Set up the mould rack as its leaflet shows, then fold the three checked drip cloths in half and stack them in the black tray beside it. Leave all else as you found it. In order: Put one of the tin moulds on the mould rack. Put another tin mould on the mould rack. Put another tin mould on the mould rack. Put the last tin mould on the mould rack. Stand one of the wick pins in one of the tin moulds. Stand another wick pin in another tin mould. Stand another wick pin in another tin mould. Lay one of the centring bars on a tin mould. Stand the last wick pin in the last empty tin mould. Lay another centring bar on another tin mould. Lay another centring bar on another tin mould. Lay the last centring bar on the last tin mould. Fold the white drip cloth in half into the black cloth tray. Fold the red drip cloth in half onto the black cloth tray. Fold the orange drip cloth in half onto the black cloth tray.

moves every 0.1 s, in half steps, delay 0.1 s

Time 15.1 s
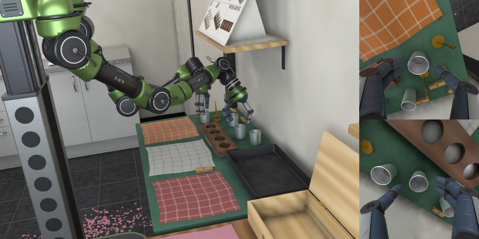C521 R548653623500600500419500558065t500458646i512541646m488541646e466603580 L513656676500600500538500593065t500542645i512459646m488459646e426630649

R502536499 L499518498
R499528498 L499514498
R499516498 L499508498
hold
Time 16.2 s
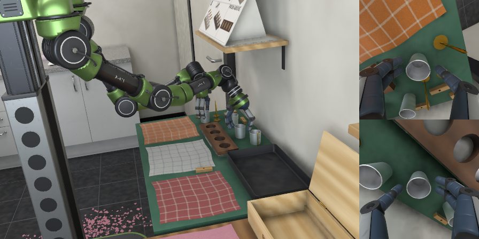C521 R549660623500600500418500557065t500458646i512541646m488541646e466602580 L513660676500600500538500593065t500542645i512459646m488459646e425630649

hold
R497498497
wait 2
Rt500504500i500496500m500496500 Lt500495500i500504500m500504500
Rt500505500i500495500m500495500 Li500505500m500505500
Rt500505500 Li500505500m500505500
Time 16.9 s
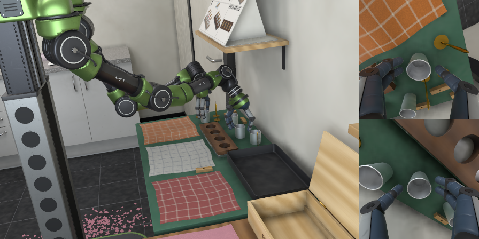C521 R549659623500600500418500557063t500459646i512539646m488539646e466603580 L513660675500600500538500593062t500540645i512461646m488461646e425630649

Rt500505500i500495500m500495500 Lt500495500i500505500m500505500
Rt500505500i500495500m500495500 Lt500495500i500505500m500505500
Rt500505500i500495500m500495500 Li500505500m500505500
Rt500505500i500495500m500495500 Lt500495500i500505500m500505500
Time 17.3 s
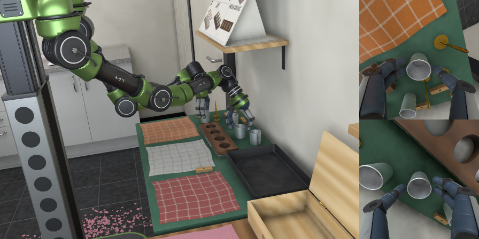C521 R549660623500600500418500557051t500465646i512534646m488534646e466603580 L513660675500600500538500593051t500534645i512466647m488466647e425630649

Rt500505500i500495500m500495500 Lt500496500i500505500m500505500
Rt500505500i500495500m500495500 Lt500496500i500505500m500505500
Rt500505500i500495500m500495500 Lt500496500i500505500m500505500
Rt500501500i500495500m500495500 Lt500501500i500505500m500501500
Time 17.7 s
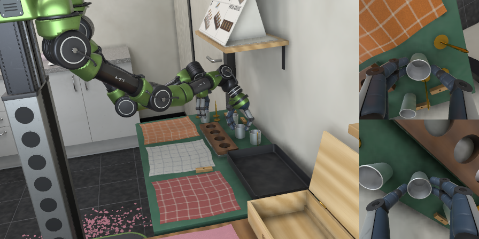C521 R549660623500600500418500557041t500470646i512529646m488528646e466603580 L513660675500600500538500593042t500530645i512472647m488471647e425630649

Rt500501500i500499500m500499500 Lt500499500i500501500m500501500
Rt500505498i500498499m500498499 Lt500496499i500502499m500503499
Rt500509498i500496499m500496499 Lt500491498i500504498m500506498
Rt500511497i500494498m500494498 Lt500490498i500506499
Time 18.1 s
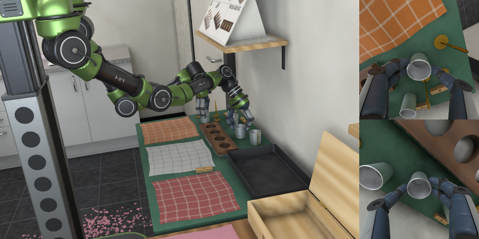C521 R549660623500600500418500557039t500471645i512528647m488527646e466603580 L513660675500600500538500593041t500530645i512473647m488472647e425630649

Rt500509498i500493499 Li500506499m500507499
Rm500493498
hold
Rm500493499
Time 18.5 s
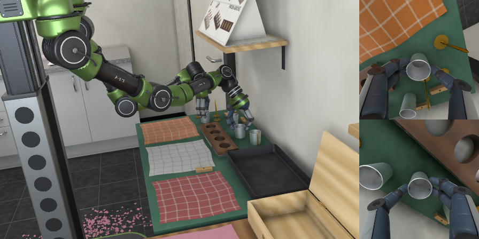C521 R549660623500600500418500557038t500472645i512528647m488527646e466603580 L513660675500600500538500593039t500528645i512473647m488472647e425630649

hold
hold
R499490498
R497480497
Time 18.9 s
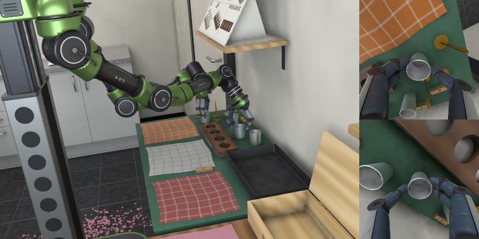C521 R549660623500600500418500557038t500472645i512528647m488527646e466603580 L513660675500600500538500593039t500528645i512473647m488472647e425630649

R497468497
R493460495
R487456490500498500500
R477456485500496500500
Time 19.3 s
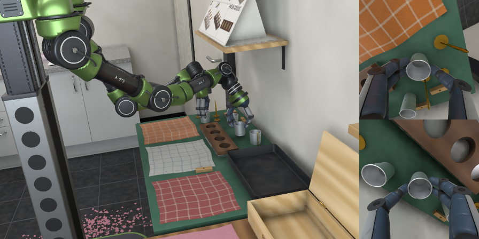C521 R549655623500600500418500557038t500472645i512528647m488527647e465603580 L513660675500600500538500593039t500528645i512473647m488472647e425630649

R462464472500492500500
R447472463500488500500
R432484452500484500500
R426490447498482501500
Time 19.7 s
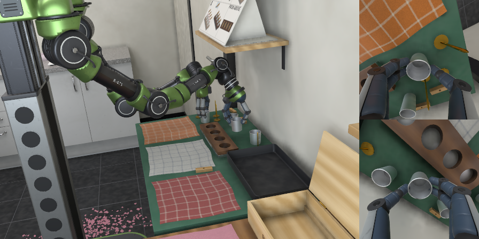C521 R543649619501600500416500554038t500472645i512528647m488527647e459612575 L513660676500600500538500593039t500528645i512473647m488472647e425630649

R424496446498484501500
R427500449498484501500
R436504457500488500500
R448506465500490500500
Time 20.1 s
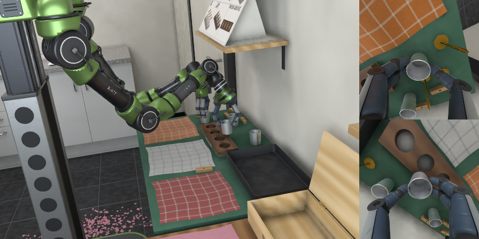C521 R531649610501600500411501546038t500472645i512528647m488527647e449622568 L513660675500600500538500593039t500528645i512473647m488472647e425630649

R464508475
R476508483
R487504490i500492498
hold
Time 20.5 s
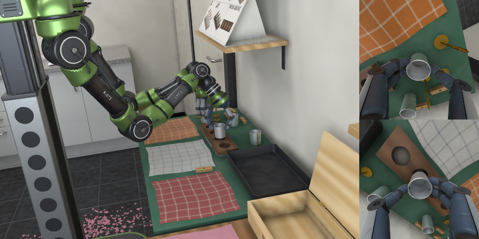C521 R526650607501600500410501543038t500472645i512528647m488527647e445625564 L513660675500600500538500593039t500528645i512473647m488472647e425630649

hold
hold
R497502500
R497504500
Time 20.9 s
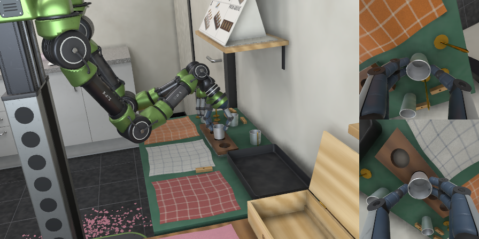C521 R525651606500600500410500543038t500472645i512528647m488527647e445625564 L513660675500600500538500593039t500528645i512473647m488472647e425630649

R497506500
R497510497
R497512497
R497516497
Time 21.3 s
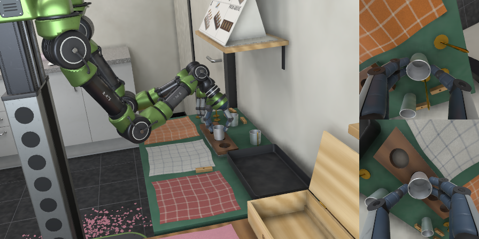C521 R525652606500600500410500543038t500472645i512528647m488527647e444625564 L513660675500600500538500593039t500528645i512473647m488472647e425630649

R499516498
R499518498
R497518500
R496518498
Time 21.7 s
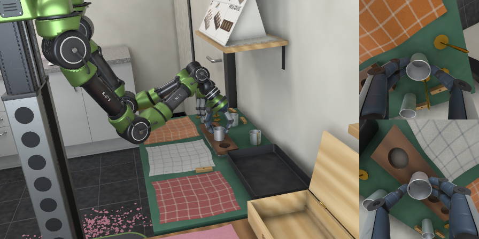C521 R525654606501600500410501543037t500472645i512527646m488527646e444626564 L513660675500600500538500593039t500528645i512473647m488472647e425630649

hold
hold
hold
hold
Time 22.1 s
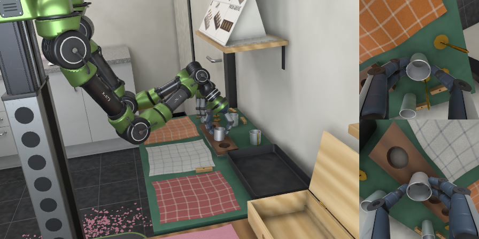C521 R525655606501600500410501543037t500472645i512526646m488527646e444626564 L513660675500600500538500593039t500528645i512473647m488472647e425630649

Rt500506499i500496499m500495499
Rt500502500i500499500m500498500
Rt500499500i500501500m500501500
Rt500498500i500503500m500502500
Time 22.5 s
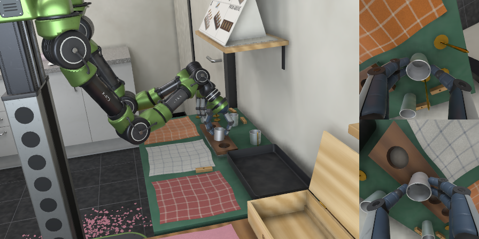C521 R525656606500600500410500543039t500471645i512527646m488527647e443626563 L513660675500600500538500593039t500528645i512473647m488472647e425630649

Rt500497500i500503500m500504500
Rt500496500i500504500m500504500
Rt500492500i500508500m500509500
Ri500508500
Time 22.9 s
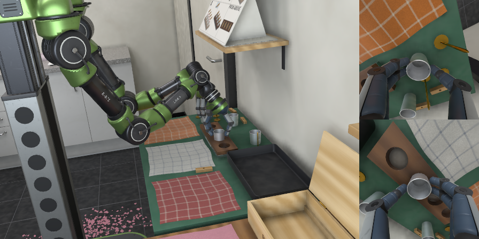C521 R525656606500600500410500543048t500466645i512531646m488532647e443626563 L513660675500600500538500593039t500528645i512473647m488472647e425630649

hold
hold
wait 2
R499490498t500498500i500502501m500502500 L499490498
R500480497 L499482498
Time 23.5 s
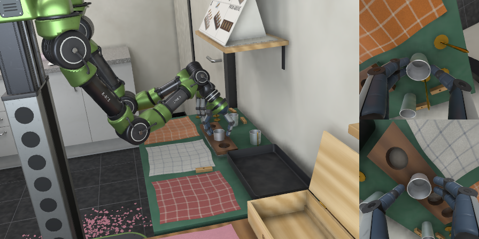C521 R525656606500600500410500543059t500461645i512537646m488537647e443626563 L513660675500600500538500593039t500528645i512473647m488472647e425630649

R504466499t500499500 L499470498
R510460497 L497464497
R526460497 L499458493500502500500
R543466496 L500458484500504500500
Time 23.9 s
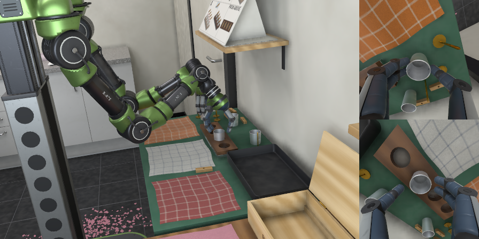C521 R527651606500600500410501543061t500460645i512539647m488539647e446624565 L513655675500600500538500593039t500528645i512473647m488472647e426630649

R564478496501502502500 L503462472500510500500
R580488494501504502500 L504470458500516500500
R593496494 L507478442500522500500
R597500493500504500500 L509486428500526500500
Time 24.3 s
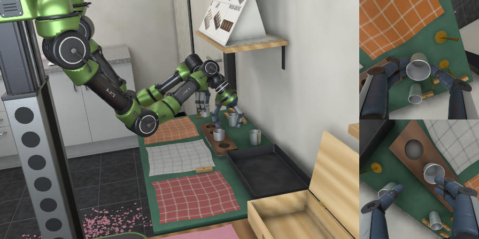C521 R539648606499600500410499544062t500460645i512539647m488539647e455619567 L514650670500600500545500590039t500528645i512473647m488472647e428629647

R600504493 L510492417500530500500
R597506493502504499500 L510496411500532500500
R587510493 L512498413500532500500
R573516495502504499500 L511500416500530500500
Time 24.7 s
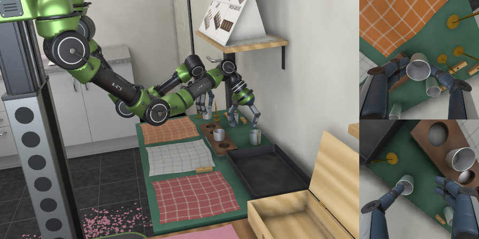C521 R555649605499600500411499546062t500460645i512539647m488539647e466609570 L516649656500600500559500581039t500528645i512473647m488472647e427629643

R553524495 L509502423499526498500
R534532498 L507504432499522498500
R517538499 L505506447499516498500
R507538499 L504506461
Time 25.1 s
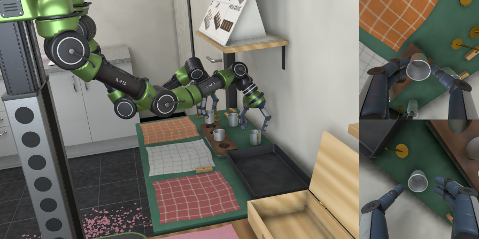C521 R562654604499600500412499547061t500460645i512539647m488539647e471603571 L518650645500600500569500572039t500528645i512473647m488472647e427629640

R502534499 L503506472
R499528498 L500506482500502500500
R499518498
L498500494
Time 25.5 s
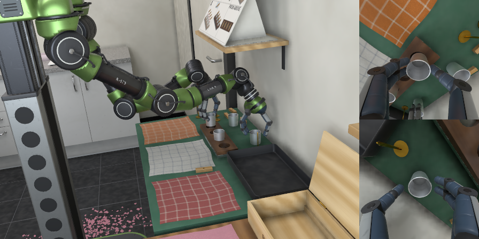C521 R562659604499600500412499547061t500460645i512539647m488539647e471603571 L518651641500600500571500571039t500528645i512473647m488472647e427629639

hold
hold
L499498498
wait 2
Rt500505500i500495500m500495500 L497500500
L497502500
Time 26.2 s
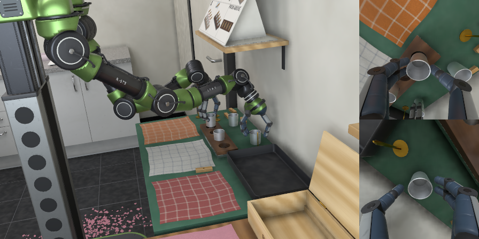C521 R563660604499600500412499547060t500461645i512538647m488538647e471603571 L519651641500600500571500571039t500528645i512473647m488472647e427629639

Rt500505500i500495500m500495500 L497504500
Rt500505500i500495500m500495500 L497506500
Rt500505500i500495500m500495500 L497508500
Rt500505500i500494500m500495500 L499508498
